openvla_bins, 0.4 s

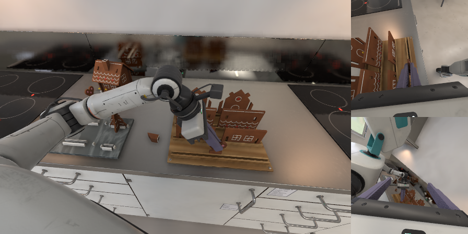R 286 55 3, -68 -46 57, 67 -71 22, 128. L 130 88 451, 57 62 54, -9 70 -71, 7. Base. Head 25 44. Camera 455, 0 -71 -70

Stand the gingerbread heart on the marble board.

128 128 128 128 128 128 255 60 119 129 128 128 128 15 128 128 128 128 128
